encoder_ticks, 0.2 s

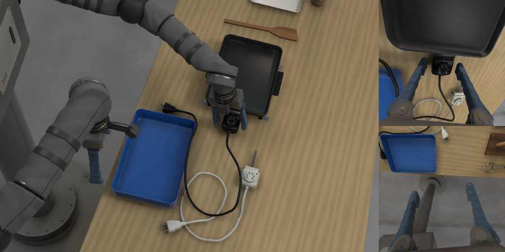R joints 113 56 -89 122 -111 124 -159, 400 -235 345, 0 0 -100, 7 -100 0, 124. L joints 74 8 -81 45 -139 87 94, 731 92 49, 21 -1 -98, 97 -14 21, 76. Camera 638 -858 1597, -2 51 -86, 99 13 5
3332,2684,1036,3439,780,3458,239,124,2890,2141,1128,2556,470,3042,3116,76

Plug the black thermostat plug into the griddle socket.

3333,2685,1036,3440,780,3459,239,124,2923,2184,1118,2651,469,3097,3139,76
